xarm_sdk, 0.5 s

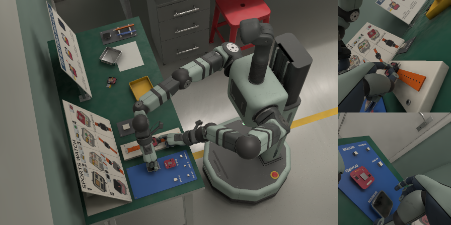R 583 110 49, 3 1 -100, 10 99 1, 47, tips 13 -2 103, 13 78 103, 5 37 63, -8 34 55. L 482 39 10, 32 -17 -93, -84 41 -36, 0, tips 28 -65 79, 24 -91 102, 5 -34 53, -9 -32 49. Base. Camera 702 841 1647, -15 -50 -85, -92 38 -6
right.set_servo_cartesian([582.6, 110.1, 49.1, 179.1, 1.6, 174.0])
right.set_gripper_position(499)
right.move_thumb(12.9, -2.4, 103.5)
right.move_index(12.7, 78.1, 102.5)
right.move_middle(5.2, 36.9, 62.8)
right.move_ring(-8.3, 33.6, 55.3)
left.set_servo_cartesian([481.9, 39.3, 10.2, -158.6, -0.3, -116.3])
left.set_gripper_position(0)
left.move_thumb(27.8, -65.5, 79.4)
left.move_index(24.2, -91.0, 101.6)
left.move_middle(4.7, -33.8, 53.3)
left.move_ring(-8.6, -31.8, 49.1)
base.move(0.0, 0.0, 0.0)

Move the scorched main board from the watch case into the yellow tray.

right.set_servo_cartesian([571.9, 62.2, 52.6, 178.4, 0.7, 174.5])
right.set_gripper_position(193)
right.move_thumb(13.2, 18.4, 90.2)
right.move_index(13.8, 58.0, 91.3)
right.move_middle(5.2, 36.4, 63.3)
right.move_ring(-8.3, 33.6, 54.6)
left.set_servo_cartesian([487.7, 43.1, -5.1, -162.4, 0.5, -115.5])
left.move_thumb(27.7, -65.1, 80.0)
left.move_index(20.2, -82.0, 104.6)
left.move_middle(4.7, -33.8, 53.2)
left.move_ring(-8.5, -31.8, 49.7)
base.move(-0.1, 0.0, 0.0)
